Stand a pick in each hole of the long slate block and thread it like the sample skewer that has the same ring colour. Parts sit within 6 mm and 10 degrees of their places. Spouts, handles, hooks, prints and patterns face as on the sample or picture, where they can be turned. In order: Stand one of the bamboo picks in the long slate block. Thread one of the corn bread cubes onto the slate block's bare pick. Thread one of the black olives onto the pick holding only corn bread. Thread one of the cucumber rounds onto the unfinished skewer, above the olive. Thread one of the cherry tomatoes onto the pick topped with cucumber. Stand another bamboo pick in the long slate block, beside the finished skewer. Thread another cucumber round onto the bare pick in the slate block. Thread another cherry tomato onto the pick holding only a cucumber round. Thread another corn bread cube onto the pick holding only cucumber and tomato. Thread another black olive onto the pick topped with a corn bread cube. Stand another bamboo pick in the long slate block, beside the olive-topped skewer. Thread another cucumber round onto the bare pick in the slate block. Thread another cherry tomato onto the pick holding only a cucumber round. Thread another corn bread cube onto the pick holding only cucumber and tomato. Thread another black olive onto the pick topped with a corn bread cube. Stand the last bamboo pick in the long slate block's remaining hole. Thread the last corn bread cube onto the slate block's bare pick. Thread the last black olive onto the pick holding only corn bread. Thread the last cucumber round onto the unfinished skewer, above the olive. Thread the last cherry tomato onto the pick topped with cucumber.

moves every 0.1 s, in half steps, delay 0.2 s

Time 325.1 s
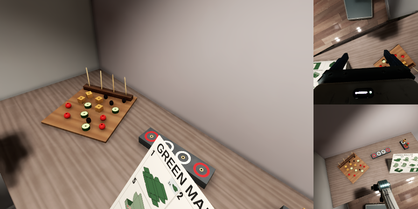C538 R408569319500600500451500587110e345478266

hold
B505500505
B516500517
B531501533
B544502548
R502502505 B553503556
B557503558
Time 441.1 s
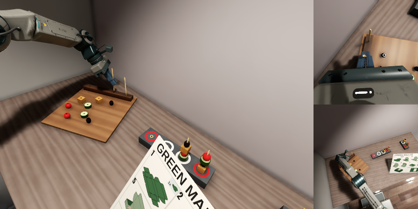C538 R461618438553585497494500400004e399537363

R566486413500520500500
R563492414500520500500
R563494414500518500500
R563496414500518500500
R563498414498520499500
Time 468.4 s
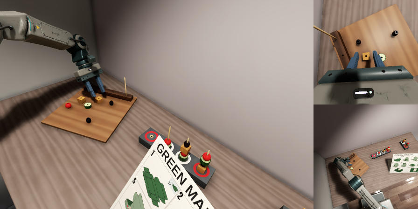C538 R443630425540587470440500420043e391542368

R502518501
R500508500
hold
hold
R500500500500500500479
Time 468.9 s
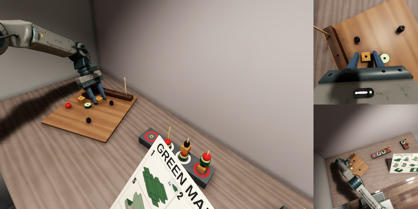C538 R443635425540587470440500420043e392545368

hold
hold
hold
hold
hold
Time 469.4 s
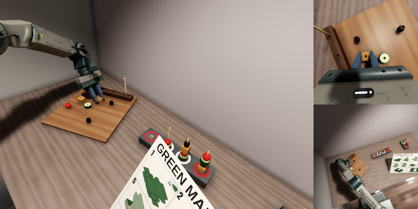C538 R443635425540587470440500420023e392545368

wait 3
R500502500
hold
hold
R505478496
R512456490
R535442471
R557446451
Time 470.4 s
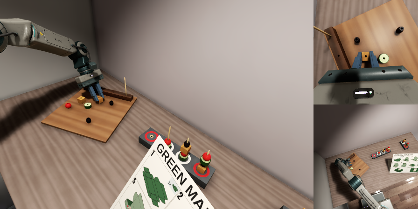C538 R444630424540587470440500420022e392542367

R573450439
R577456434500502500500
R577460434
R580462434
R581464432
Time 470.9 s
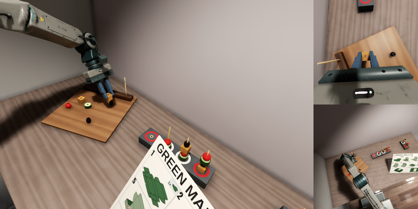C538 R463618408540587470439500421022e400528357

R581466432500502500500
R578468433
R580468434
R581468432
R581470432500502500500
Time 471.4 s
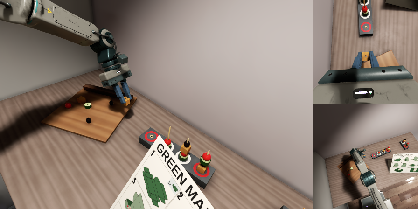C538 R484608390539587469438500421022e409520346

R581472432
R581474432
R580476434
R574482437498502499500
R560492450
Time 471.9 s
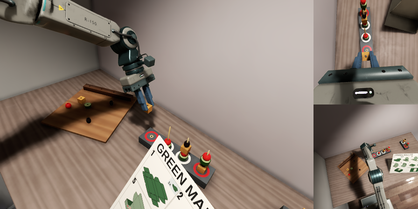C538 R506601371539587469438500422022e420519336

R544500464
R524504481
R507506495501500498500
hold
hold
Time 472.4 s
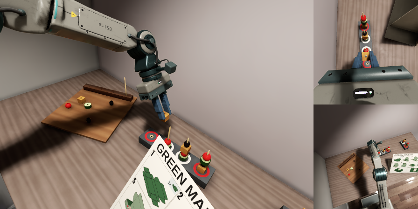C538 R516601363539587468437500422022e425522332

hold
R509502491
R519504485
R525506482
R524508483
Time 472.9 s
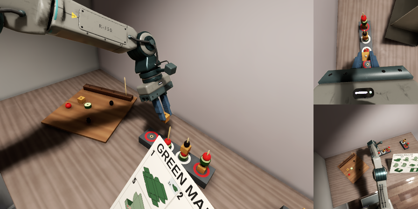C538 R518602361539587468437500422022e426522332

R515510488
R507512495
R504516497
R500520500
R500518500
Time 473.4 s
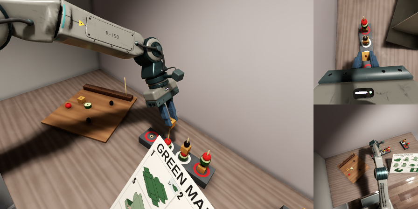C538 R521605358539587468437500422022e428525331

R500516500
R500518500
R498518499
R498518499
R500518500
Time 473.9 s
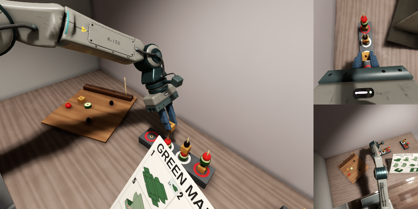C538 R521609358539586468437500422022e429527332

R500518500
R500518500
R500518500
R500518500
R500518500
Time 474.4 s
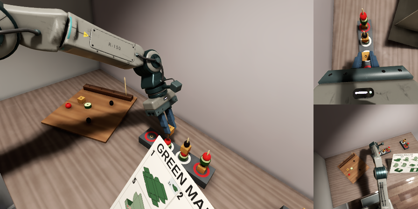C538 R521613358539586468437500422023e430528332

R500518500
R500518500
R500518500
R498518499
R498518499
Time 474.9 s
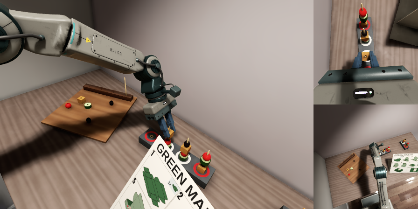C538 R521617358539586468437500422022e430530333

R500518500
R500518500
R500518500
R500516500
R500512500
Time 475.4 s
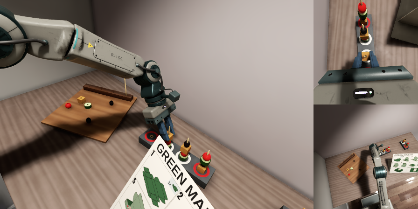C538 R521622358539586468437500422023e431532334

hold
hold
hold
R500502500500500500520
R500500500
hold
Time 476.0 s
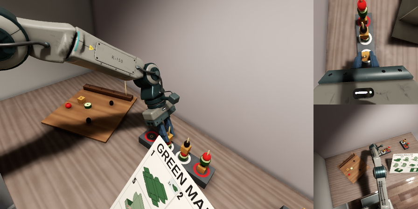C538 R521622358539586468437500422024e431533334

R500496500
R500492500
R497490501
R479480509
R457472522e468466515
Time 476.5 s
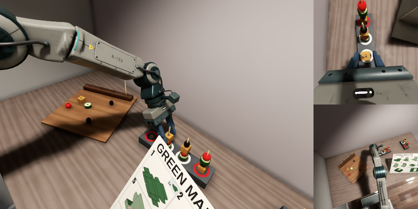C538 R521621358539586468437500422042e431532334

R431474532e453456521
R413484536e448454522
R406490537
R406496537
R404500536
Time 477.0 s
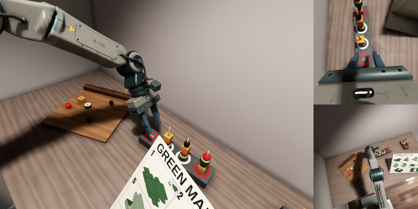C538 R500616368539586469437501422042e419521339

R405502534
R404504533
R404506533
R405508534
R405508534
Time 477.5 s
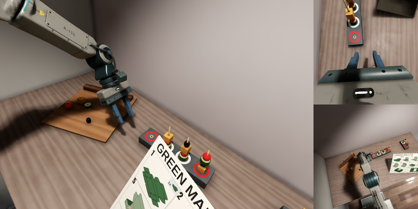C538 R474617377540586469437501422042e404513343

R405512534
R405512534
R409516531
R417518529
R436522523
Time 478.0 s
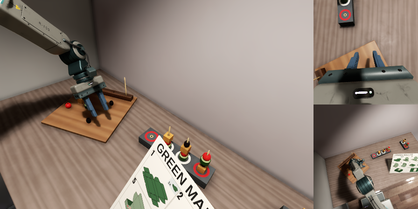C538 R449620387540586469437501422042e392511348

R456522515
R478518507
R495512502
R501508498
hold
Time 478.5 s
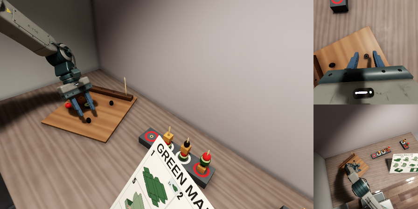C538 R441625390539586468437500422042e387512352

hold
hold
R502518501
R502536501
R500544500
R500542500
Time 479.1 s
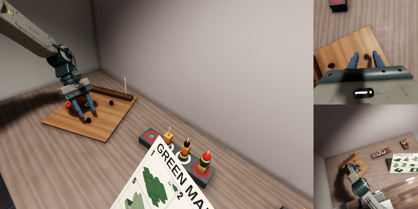C538 R441628389539586468437500422042e388515354

R500532500
R500520500
R500508500
hold
hold
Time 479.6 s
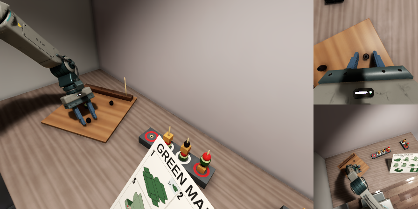C538 R441636390539586468437500422042e389519357

R500500500499500502472
hold
hold
hold
hold
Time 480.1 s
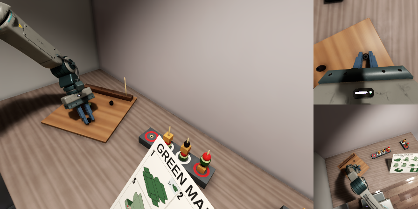C538 R441636390539587468437499422017e389520357

hold
R504476497
R512454495
R537442486
R564444477
R585448472
R591452469
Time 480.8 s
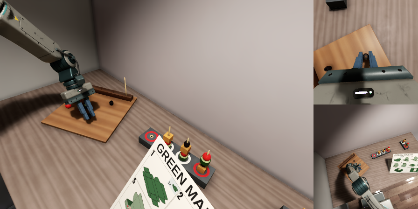C538 R449625387539587468437500422017e392514351

R592456467
R592458467
R595460466501500498500
R595462466
R595464466
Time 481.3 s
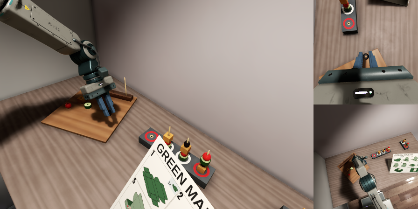C538 R474613378539587468437500422017e403511342

R596466467
R596468467
R595470466
R594474468
R588478469
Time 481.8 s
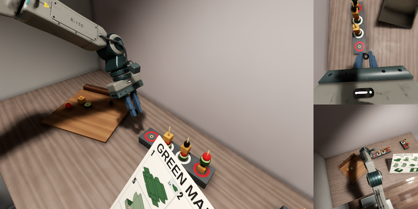C538 R497605369539587468437500423017e415515336

R572488475
R550498481
R527504492
R508506497
R500504500
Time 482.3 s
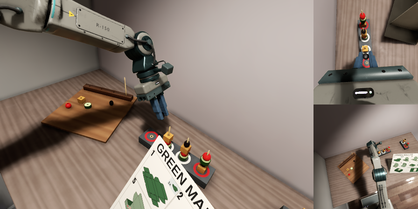C538 R516602362539587468437500423017e425522333

hold
hold
R510502494
R518504487
R523506483
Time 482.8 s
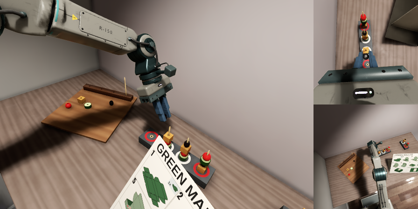C538 R517603362539586468437500422017e425523333

R523508483
R515510488
R507514495
R501516498
R500518500
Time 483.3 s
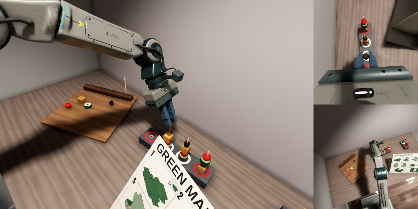C538 R522605358539587468437500422017e428525331

R500522500
R500524500
R500526500
R500528500
R498528499
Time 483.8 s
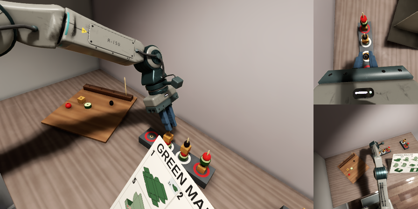C538 R522610358539586468437500422017e429528332

R498528499
R500524500
R500520500
R500512500
hold
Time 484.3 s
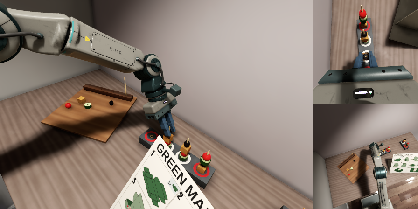C538 R522616358539586468437500422017e430530333

hold
R498504499499500502531
hold
R500500500
R500496500
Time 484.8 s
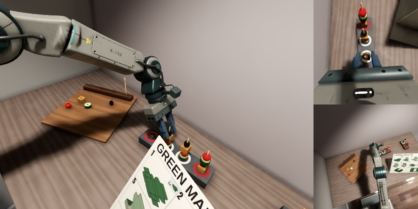C538 R521617358539586468437499422048e430531333

R500494500
R498490504
R484478518502496501500
R468466535502492501500
R454464557501486498500
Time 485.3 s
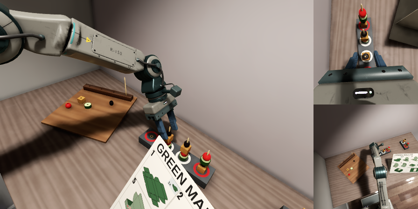C538 R520615359539587469438500422048e429529333

R449470572498482499500
R444474581500480500500
R446476582500480500518
R446480582500480500500
R445484584500480500500
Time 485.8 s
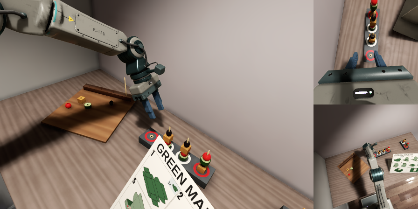C538 R507606378544587476451500413056e420522338

R444484586500478500500
R444484586500478500500
R446486585500480500500
R446488585500480500500
R446490585500480500500
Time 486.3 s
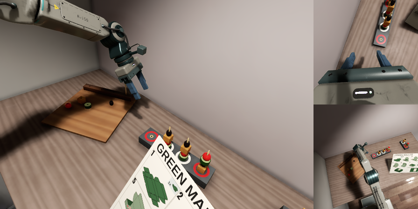C538 R491602404548587485471500404066e412522346

R445492584500480500500
R447494583502480501500
R451498576500480500500
R462504559500480500500
R472510544500480500500
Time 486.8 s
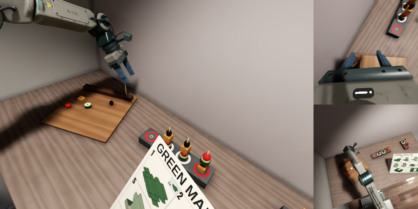C538 R478600424550587494487500401066e406528354

R488510523500488500500
R496510507
hold
hold
hold
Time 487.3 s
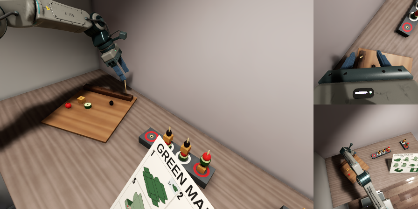C538 R474603430550587498497499400066e405530356

R502510514
R501524528502500501480
R499552529
R500572522
R501586512
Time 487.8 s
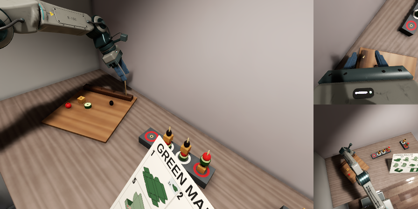C538 R474608435549587498497500400046e405538359

R501588503501500498486
R500570500
R500544500
R500520500
hold
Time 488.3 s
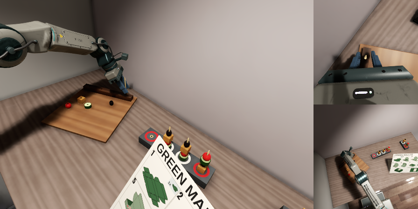C538 R474628436550587499497500400032e406549363

hold
hold
R500500500500500500468
hold
hold
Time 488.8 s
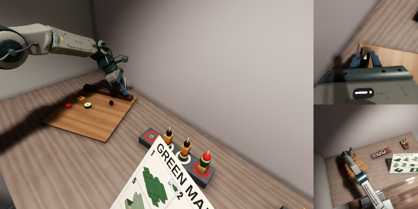C538 R474629436550587499497500400007e406549363

hold
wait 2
R503492499499500506500
R503482499499500511500
R504462497500500509500
R505446491500502504500
